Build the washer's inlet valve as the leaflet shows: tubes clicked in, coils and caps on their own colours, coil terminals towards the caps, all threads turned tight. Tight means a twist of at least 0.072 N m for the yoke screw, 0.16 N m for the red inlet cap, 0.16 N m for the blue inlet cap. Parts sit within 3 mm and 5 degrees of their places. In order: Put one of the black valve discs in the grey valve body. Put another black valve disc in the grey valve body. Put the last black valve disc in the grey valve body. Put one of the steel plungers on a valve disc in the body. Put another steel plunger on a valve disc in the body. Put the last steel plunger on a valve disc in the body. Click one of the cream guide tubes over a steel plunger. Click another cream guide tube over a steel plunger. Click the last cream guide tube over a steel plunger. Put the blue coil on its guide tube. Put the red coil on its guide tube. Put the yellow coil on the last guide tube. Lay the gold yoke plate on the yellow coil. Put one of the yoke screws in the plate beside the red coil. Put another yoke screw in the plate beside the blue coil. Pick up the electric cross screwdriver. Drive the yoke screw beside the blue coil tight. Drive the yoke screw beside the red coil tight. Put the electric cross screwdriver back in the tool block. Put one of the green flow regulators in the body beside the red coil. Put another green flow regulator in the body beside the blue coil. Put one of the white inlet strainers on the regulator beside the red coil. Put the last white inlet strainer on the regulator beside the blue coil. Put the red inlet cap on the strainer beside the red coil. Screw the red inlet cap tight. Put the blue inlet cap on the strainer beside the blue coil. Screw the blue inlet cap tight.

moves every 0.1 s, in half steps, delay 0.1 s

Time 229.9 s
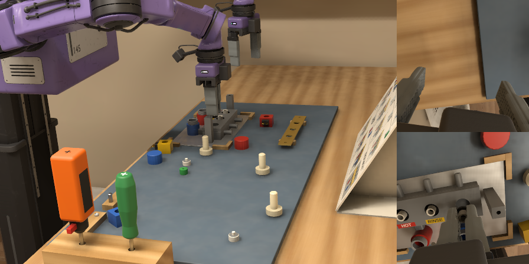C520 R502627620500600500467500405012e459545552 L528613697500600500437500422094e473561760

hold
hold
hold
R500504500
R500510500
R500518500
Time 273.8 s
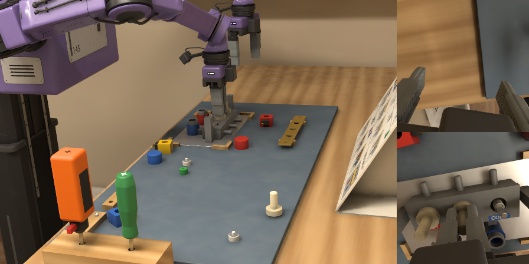C520 R506630631500600500468500405013e463544566 L528613697500600500437500422094e473561760

hold
hold
R499494502500500500513
hold
R498496499
hold
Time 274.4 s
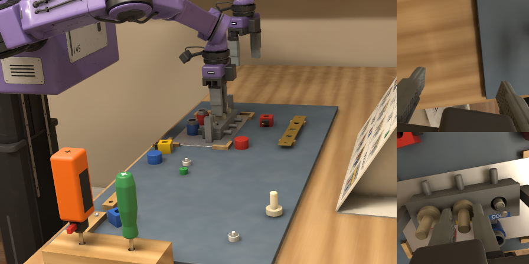C520 R506629631500600500468500405026e463543566 L528613697500600500437500422094e473561760

R499498497
R501482498
R499462497e494484491
R501438487e487472480
R501426468500500500514e480466464
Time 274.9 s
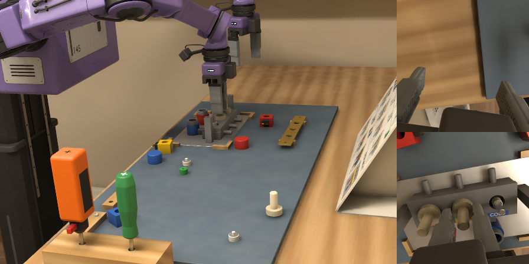C520 R506627631500600500468500405026e463542566 L528613697500600500437500422094e473561760

R505432428e470466439
R506448390e462474414
R508470356500502500500e452486396
R508486337e446498390
R509496328499504502500e439508391
